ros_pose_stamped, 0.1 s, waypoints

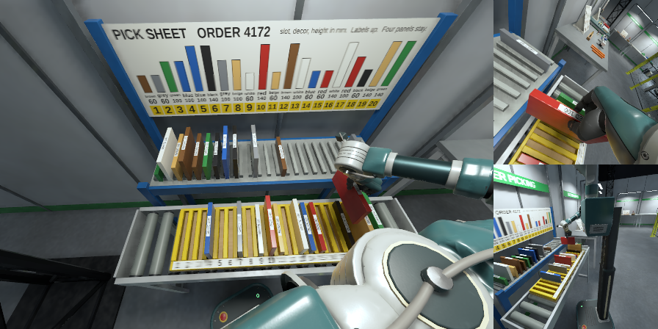R 245 -520 1027, 4 -2 -100, -40 -92 1, 3, tips 15 35 124, 16 61 125, 6 45 63, -10 42 56, -22 42 51. Base. Head -26 52. Camera 117 -40 1578, 55 -27 -79, -44 -90 0
pose: {position: {x: 0.2450, y: -0.5195, z: 1.0274}, orientation: {x: 0.979, y: -0.202, z: 0.023, w: 0.007}}
gripper: {position: 0.0025}
thumb: {thumb_x: 0.0152, thumb_y: 0.0354, thumb_z: 0.1238}
index: {index_x: 0.0160, index_y: 0.0614, index_z: 0.1252}
middle: {middle_x: 0.0061, middle_y: 0.0445, middle_z: 0.0627}
ring: {ring_x: -0.0102, ring_y: 0.0419, ring_z: 0.0561}
little: {little_x: -0.0217, little_y: 0.0416, little_z: 0.0510}
base: {forward: 0.0000, left: 0.0000, turn_left: 0.000}
head: {pan: -0.455, tilt: 0.909}

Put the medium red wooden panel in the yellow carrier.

pose: {position: {x: 0.2045, y: -0.4929, z: 0.9682}, orientation: {x: 0.979, y: -0.202, z: 0.005, w: 0.007}}
gripper: {position: 0.0010}
thumb: {thumb_x: 0.0204, thumb_y: 0.0714, thumb_z: 0.1047}
index: {index_x: 0.0227, index_y: 0.0248, index_z: 0.1044}
middle: {middle_x: 0.0060, middle_y: 0.0446, middle_z: 0.0626}
ring: {ring_x: -0.0100, ring_y: 0.0434, ring_z: 0.0554}
little: {little_x: -0.0210, little_y: 0.0406, little_z: 0.0518}
base: {forward: -0.0002, left: -0.0002, turn_left: 0.000}
head: {pan: -0.452, tilt: 0.907}
